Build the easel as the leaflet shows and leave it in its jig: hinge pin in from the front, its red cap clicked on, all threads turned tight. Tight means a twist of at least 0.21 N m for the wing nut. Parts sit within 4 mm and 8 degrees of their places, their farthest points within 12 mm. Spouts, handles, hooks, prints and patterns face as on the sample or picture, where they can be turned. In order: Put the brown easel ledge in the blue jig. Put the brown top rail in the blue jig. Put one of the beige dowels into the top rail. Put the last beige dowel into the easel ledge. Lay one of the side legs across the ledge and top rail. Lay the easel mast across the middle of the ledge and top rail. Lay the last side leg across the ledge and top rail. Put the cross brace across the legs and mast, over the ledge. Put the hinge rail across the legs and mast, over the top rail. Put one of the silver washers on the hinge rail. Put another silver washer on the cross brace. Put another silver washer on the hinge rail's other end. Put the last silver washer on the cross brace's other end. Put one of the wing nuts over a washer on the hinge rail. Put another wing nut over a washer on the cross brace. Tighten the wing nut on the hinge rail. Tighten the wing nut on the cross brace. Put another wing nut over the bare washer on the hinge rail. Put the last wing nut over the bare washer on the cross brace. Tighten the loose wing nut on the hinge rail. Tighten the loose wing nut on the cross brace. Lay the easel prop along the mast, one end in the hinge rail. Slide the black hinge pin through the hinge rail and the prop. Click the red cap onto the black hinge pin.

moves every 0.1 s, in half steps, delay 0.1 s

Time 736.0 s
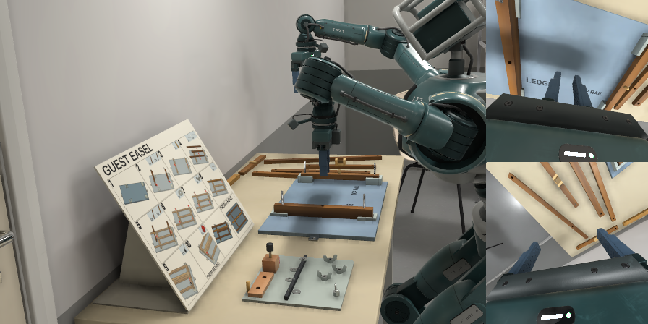C514 R553568740500600500434500425110e625533733 L548612631499600501530499596024e539538558

L457498400e507504397
L457498400e516506398
L458498403e520510402
L458498403
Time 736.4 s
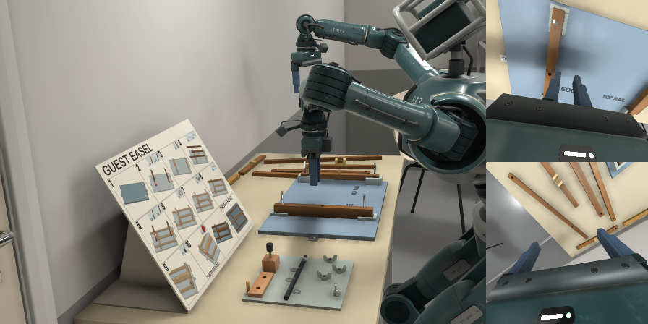C514 R553568740500600500434500425110e625534733 L538612606499600501530499596024e542540536

L458498401
L458498403
L458498403498500499500
L456498402
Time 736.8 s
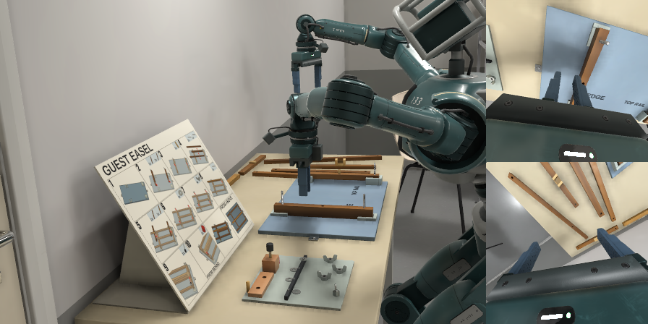C514 R553568740500600500434500425110e625533733 L530611588500600501530499596024e550546516

L457498400e546526430
L458498401
L458498403
L458498403
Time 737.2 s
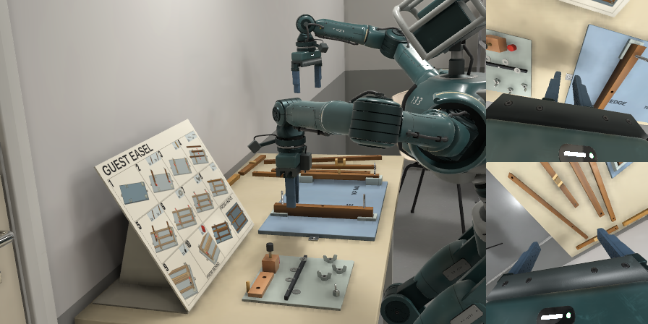C514 R553568740500600500434500425110e625533733 L521611566500600501530499596024e560553502

L456498402
L457498400
L458498403
L458498403
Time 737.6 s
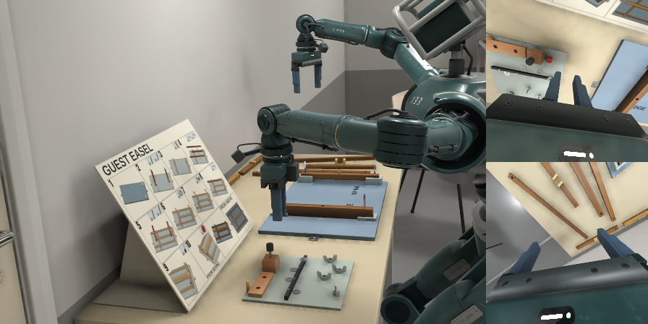C514 R553568740500600500434500425110e625533733 L512611545500600501530499596024e567559494

L458498403e521510485
L458498403e515504491
L456498402
L456498402
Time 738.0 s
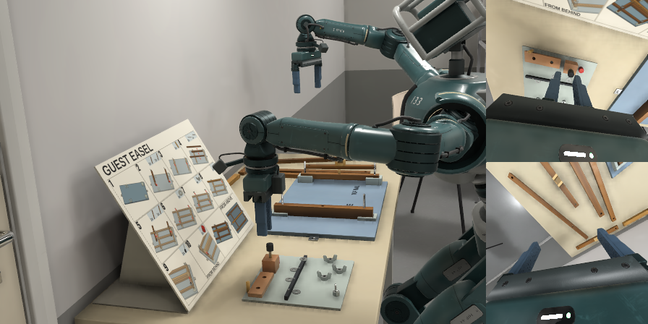C514 R553568740500600500434500425110e625534733 L502610521500600501530499596024e571561492

L459502405
L469526429
L478550454
L489552478
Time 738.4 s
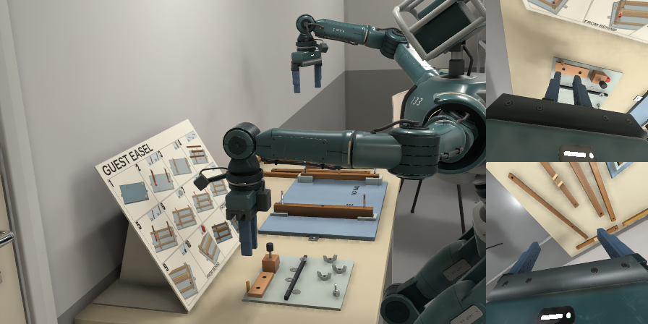C514 R553568740500600500434500425110e625534733 L497617507500600500529500596024e570563492

L496536494
L500518500
L500506500500500500500
hold
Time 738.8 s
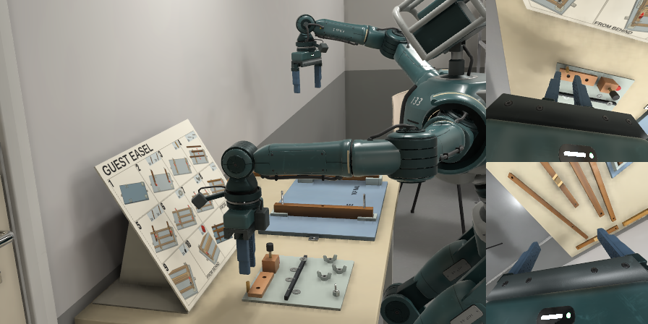C514 R553568740500600500434500425110e625534733 L496621507500600500530500596024e570564492

hold
hold
L499508502
L501520503
L502530501
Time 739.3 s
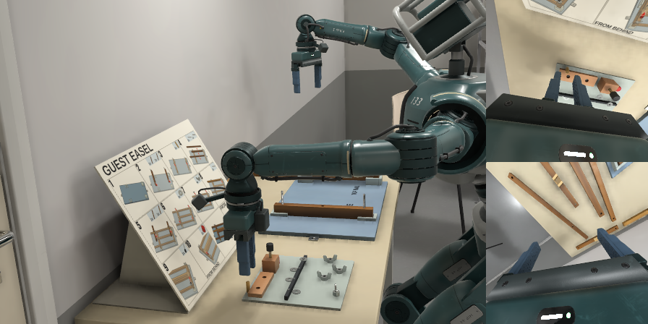C514 R553568740500600500434500425110e625534733 L497623507500600500530500596024e569564492

L500534500
L500530500
L500524500
L500512500
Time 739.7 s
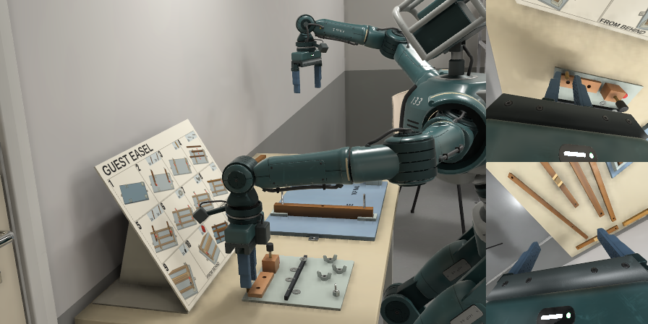C514 R553568740500600500434500425110e625534733 L497629507500600500530500596024e569565492

hold
L500500500
L500500500500500500476
hold
hold
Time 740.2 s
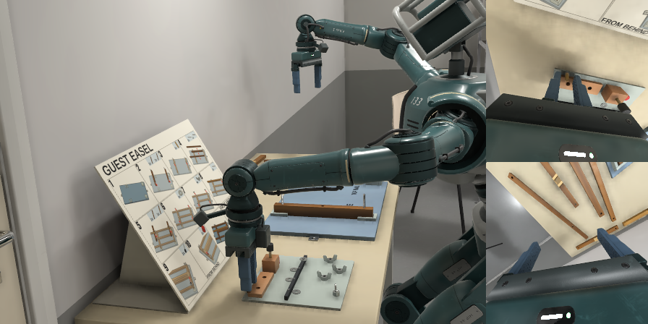C514 R553568740500600500434500425110e625534733 L497629507500600500530500596017e569565492

hold
hold
hold
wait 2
L500486500
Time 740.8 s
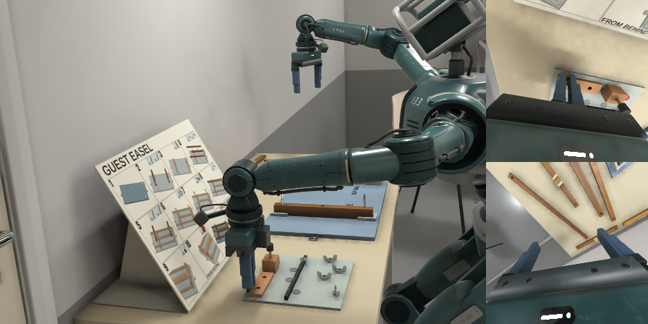C514 R553568740500600500434500425110e625534733 L497629507500600500530500596006e569565492

L500470500
L502446501
L504428506
L513426527
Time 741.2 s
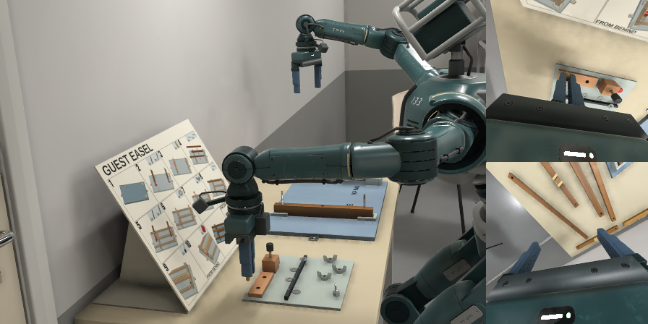C514 R553568740500600500434500425110e624534733 L497619507500600500530500596006e570564492

L526438552
L539464574
L547486591
L549498596
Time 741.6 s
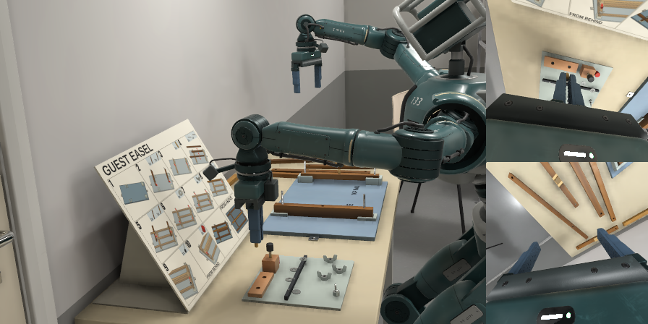C514 R553568740500600500434500425110e624534733 L504610522500600500530500596006e572563491

L551500597
L551500598e491484507
L552500599
L551500598
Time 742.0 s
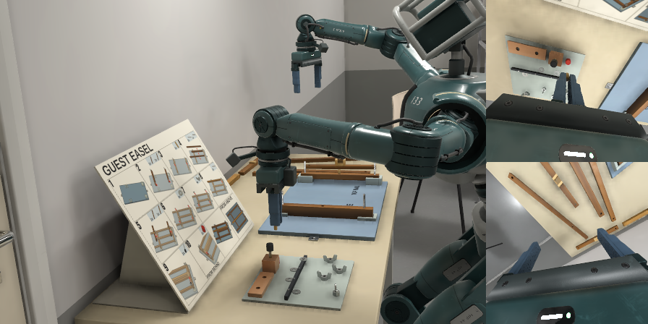C514 R553568740500600500434500425110e625533733 L515609543500600500530500596006e569561493

L551502598
L551500597
L549500596
L549500598e456460549
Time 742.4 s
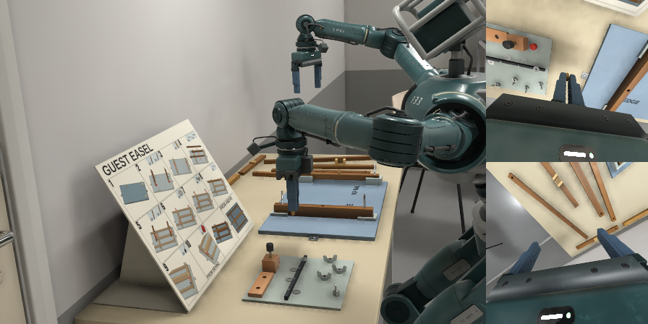C514 R553568740500600500434500425110e625533733 L527609567500600500530500596006e562556499

L551500598e453460556
L549498596e452464565
L549498596e452464575
L551498598
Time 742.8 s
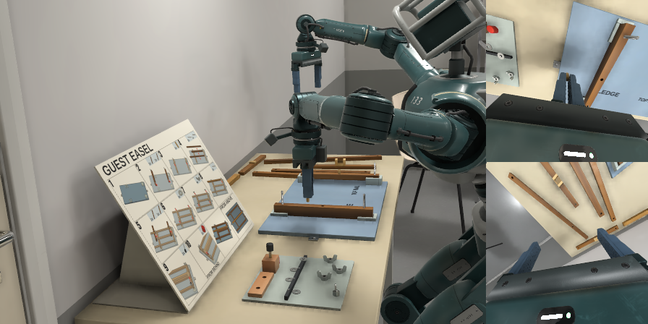C514 R553568740500600500434500425110e625533733 L536609585500600500530500596006e551547513

L549504596
L538524576
L528542553
L515542528
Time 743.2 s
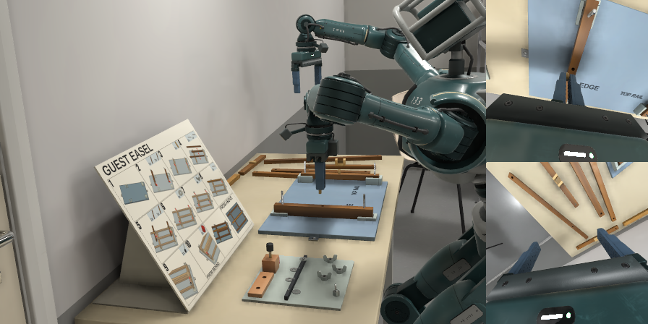C514 R553568740500600500434500425110e625533733 L545614602500600500530500596006e543544529

L505528509
L498516499500500500500
L498508499
L497504501
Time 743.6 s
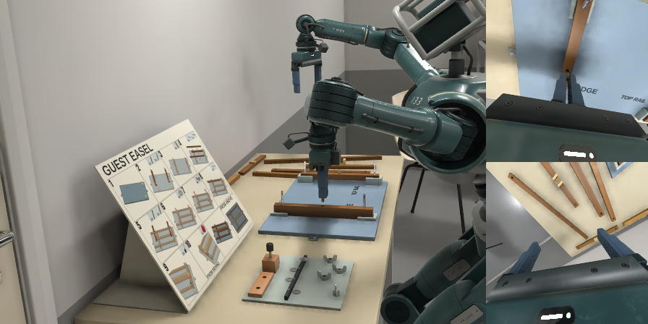C514 R553568740500600500434500425110e625533733 L545618603500600500530500596006e542546531

L500504500
hold
L500500500
hold
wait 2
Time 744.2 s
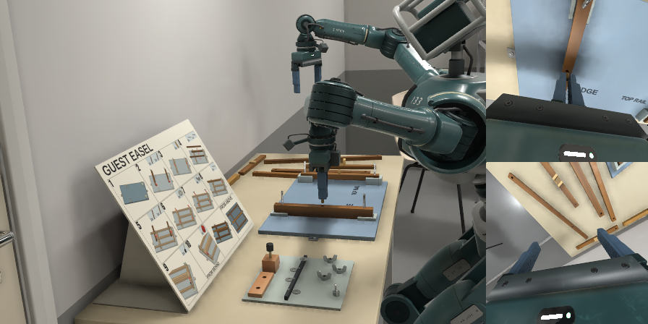C514 R553568740500600500434500425110e625533733 L545618603500600500530500596006e542546531

L498504499
L496508500
L496510498
L500510500
L503508499e500498500
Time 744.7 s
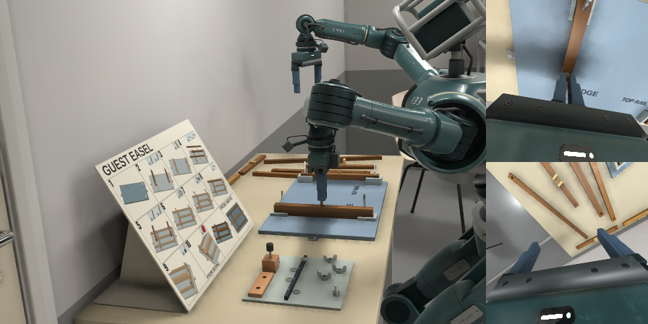C514 R553568740500600500434500425110e625533733 L544620603500600500530500596006e541547531

L502508501e500496500
hold
L500506500
hold
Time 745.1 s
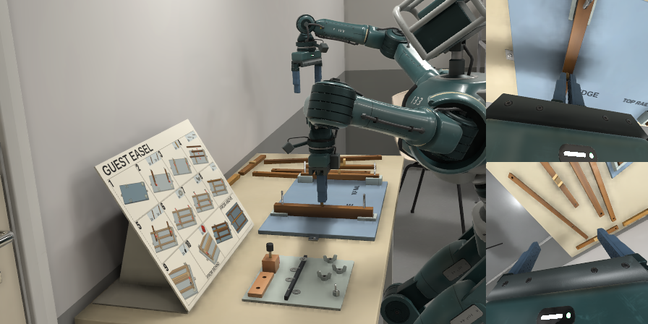C514 R553568740500600500434500425110e625534733 L545620603500600500530500596006e541546531

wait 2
L500512500
L500516500
L500522500
L501528498
L501530498
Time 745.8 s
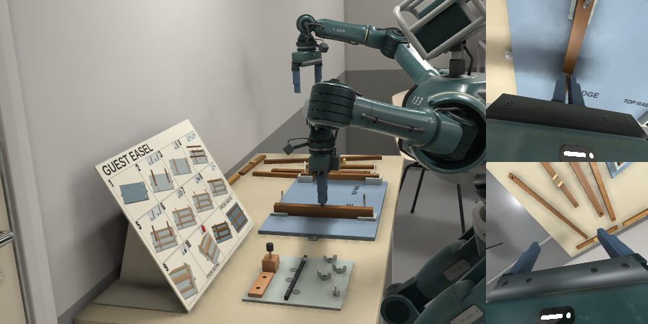C514 R553568740500600500434500425110e625533733 L545622603500600500530500595007e541547532

L500530500
L498528499
L498528499501500498500
hold
